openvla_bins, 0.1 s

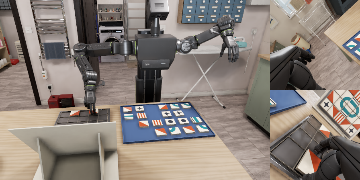R -242 121 1087, 0 90 44, 12 44 -89, 46, tips 12 9 105, 20 67 105, 5 67 105, -9 35 47, -18 35 43. L 503 -178 1030, 0 90 44, -13 -43 89, 81, tips 13 10 103, 18 -89 104, 3 -90 105, -11 -90 102, -24 -88 86. Base. Camera 1475, 0 -90 -44

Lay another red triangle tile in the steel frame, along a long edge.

128 128 128 128 128 128 98 128 128 128 128 128 128 128 128 128 128 128 128 128 128 128 128 128 128 128 128 128 255 128 128 128 128 128 128 128 128 128 128 128 128 128 128 128 128 128 128
